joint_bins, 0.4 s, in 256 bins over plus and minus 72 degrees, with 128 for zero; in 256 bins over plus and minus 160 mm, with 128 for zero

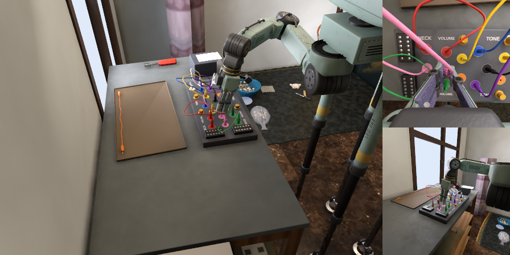R joints 96 95 -73 140 98 -87 46, 548 -119 70, 22 2 -98, 0 -100 -2, 10. Torso joints 579. Base. Camera 782 781 728, -10 -77 -63, -98 17 -5

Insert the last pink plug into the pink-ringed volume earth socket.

128 126 124 129 124 129 128 11 128 128 128 128
